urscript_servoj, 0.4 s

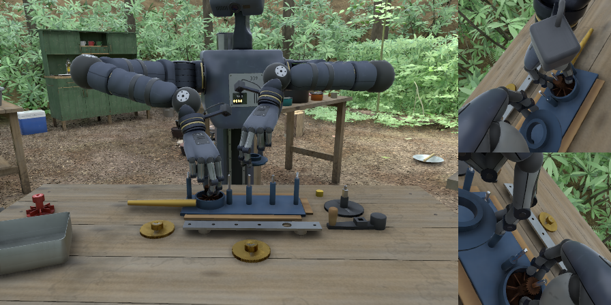R joints 101 55 -111 118 57 -55 62, 527 -186 52, -1 0 -100, 97 26 -1, 31, tips 15 24 125, 24 70 126, 6 71 125, -9 40 66, -21 39 60. L joints 92 20 -89 108 -117 67 -126, 489 -67 108, -1 0 -100, -77 64 0, 68, tips 15 -5 124, 23 -88 125, 6 -88 125, -10 -43 56, -22 -42 51. Torso joints 587. Base. Camera 1305 -274 360, -95 17 -27, 18 98 -1
servoj([1.7629, 0.9592, -1.9335, 2.0670, 1.0017, -0.9549, 1.0736]) # right
rq_move(172) # right
set_thumb([0.015, 0.024, 0.125]) # right
set_index([0.024, 0.070, 0.126]) # right
set_middle([0.006, 0.071, 0.125]) # right
set_ring([-0.009, 0.040, 0.066]) # right
set_little([-0.021, 0.039, 0.060]) # right
servoj([1.5996, 0.3545, -1.5522, 1.8864, -2.0396, 1.1747, -2.1976]) # left
rq_move(75) # left
set_thumb([0.015, -0.005, 0.124]) # left
set_index([0.023, -0.088, 0.125]) # left
set_middle([0.006, -0.088, 0.125]) # left
set_ring([-0.010, -0.043, 0.056]) # left
set_little([-0.022, -0.042, 0.051]) # left
set_torso([0.587])
set_base([0.000, 0.000, 0.0000])

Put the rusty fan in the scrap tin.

servoj([1.7421, 0.9583, -1.9364, 2.0655, 0.9735, -0.9460, 1.0872]) # right
rq_move(214) # right
set_thumb([0.015, 0.032, 0.125]) # right
set_index([0.024, 0.061, 0.126]) # right
set_middle([0.006, 0.063, 0.125]) # right
set_ring([-0.010, 0.040, 0.066]) # right
rq_move(114) # left
set_thumb([0.016, -0.016, 0.124]) # left
set_index([0.023, -0.083, 0.125]) # left
set_middle([0.006, -0.085, 0.125]) # left
set_ring([-0.010, -0.044, 0.055]) # left
set_base([0.000, 0.000, -0.0002])
